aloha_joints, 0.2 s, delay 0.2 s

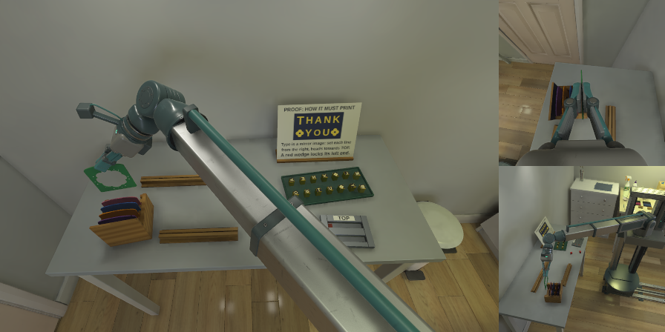R joints 53 94 199 203 46 -71 112, 739 -661 230, 76 11 -64, 15 -99 0, 2. Torso joints 620. Camera 405 -271 668, -2 -64 -77, -100 4 -2
[0.927, 1.646, 0.199, 0.203, 0.798, -1.245, 1.960, 0.02, 0.620]

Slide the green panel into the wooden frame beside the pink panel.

[0.920, 1.639, 0.199, 0.203, 0.799, -1.237, 1.958, 0.00, 0.620]
